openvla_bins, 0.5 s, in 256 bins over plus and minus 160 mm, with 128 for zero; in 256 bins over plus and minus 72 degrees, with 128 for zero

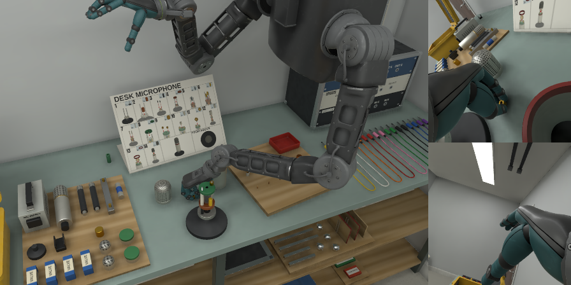R -258 -280 959, -58 80 -12, -57 -51 -64, 96, tips 15 -12 123, 21 106 124, 4 106 125, -13 107 122. L -73 189 1362, -2 78 63, 100 -4 7, 3, tips 14 -36 124, 24 -54 126, 6 -54 125, -11 -43 56. Base. Camera 1009, 2 -78 -62

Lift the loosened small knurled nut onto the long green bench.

128 128 128 128 128 128 255 128 128 128 128 128 128 128 128 128 128 128 128 128 128 128 128 128 128 53 128 135 128 128 119 128 128 120 128 129 130 134 128 128 128
